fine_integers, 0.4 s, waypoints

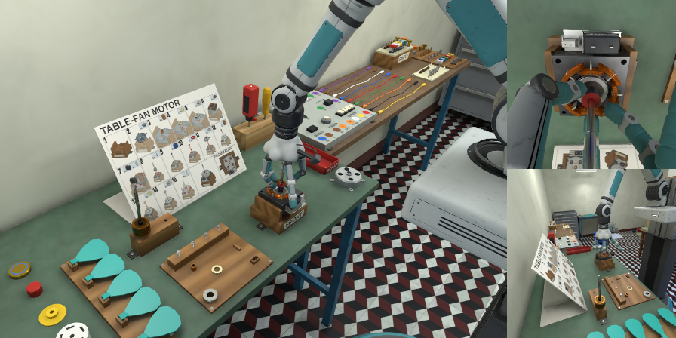R 519 105 121, 0 0 -100, 81 58 0, 29, tips 0 -23 147, 112 -36 130, 13 18 146, -13 18 147, -112 -36 130. Base. Camera 4 819 761, 54 -62 -57, -74 -68 4
51929,10529,12118,-14345,-27930,58,2949,0,-2269,14704,11183,-3638,12965,1342,1842,14637,-1345,1837,14670,-11241,-3635,12966,0,0,0

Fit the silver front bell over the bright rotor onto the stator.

51963,10500,15758,-14346,-27931,56,4295,0,-3136,14705,11265,-3676,12888,1859,2513,14688,-1856,2508,14681,-11274,-3644,12945,-4,-3,0
